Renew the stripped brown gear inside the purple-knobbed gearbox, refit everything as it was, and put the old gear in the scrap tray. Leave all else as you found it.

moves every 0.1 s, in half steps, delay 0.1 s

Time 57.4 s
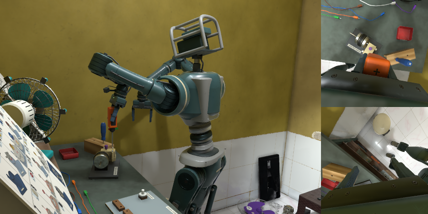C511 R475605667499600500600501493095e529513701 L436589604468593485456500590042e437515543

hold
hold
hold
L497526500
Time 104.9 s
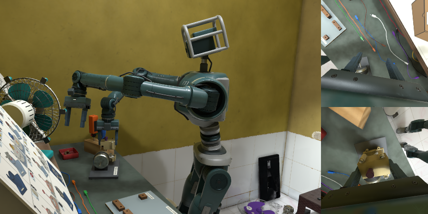C511 R435622599500600500599500512073e470535657 L406583548493595470405502531070e474534524

R500500500
hold
hold
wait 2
R500504500
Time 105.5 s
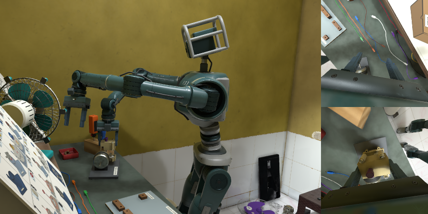C511 R435622599500600500599500512073e470535657 L406583548492595470405502531070e474534524

R499512499
R499524499
R500532500
R500532500
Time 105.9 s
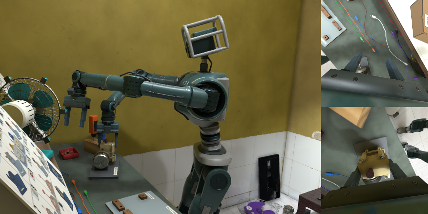C511 R435627599500600500599500512073e470538656 L406583548492595470405502531070e474534524

R500526500
R500522500
R500520500
R500516500
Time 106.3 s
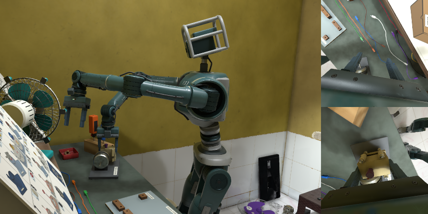C511 R435632599500600500599500512073e469541655 L406583548492595470405502531070e474534524

R500512500
hold
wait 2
R500502500
R500504500
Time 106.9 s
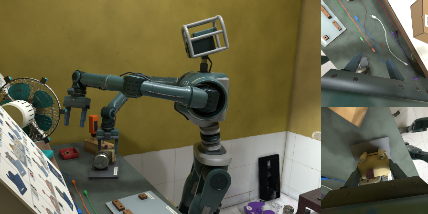C511 R435633599500600500599500512073e469542655 L406583548492595470405502531070e474534524

R500506500
R499504499
hold
R500504500500500500522
